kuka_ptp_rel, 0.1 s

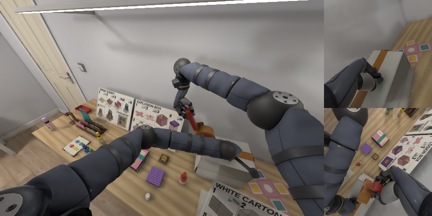R joints 100 -5 -94 50 101 -104 -28, 543 -1 1212, -16 -72 -68, 2 68 -73, 19, tips 14 31 124, 24 64 126, 2 67 126, -12 54 122, -27 57 109. L joints 66 -8 -91 77 32 -58 55, 490 -240 1006, 8 -7 -99, -75 65 -11, 0, tips 14 -49 121, 22 -47 124, 5 -49 124, -13 -51 122, -28 -53 110. Torso joints 844. Base. Camera 130 26 1567, 75 21 -63, 27 -96 0

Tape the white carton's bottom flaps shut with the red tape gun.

R: PTP_REL {A1 -0.29, A2 1.97, A3 1.56, A4 2.22, A5 0.54, A6 1.81, A7 0.59}
R: GRIP(3.0)
L: PTP_REL {A1 0.00, A2 -0.16, A3 -0.01, A4 -0.31, A5 0.09, A6 0.09, A7 -0.12}
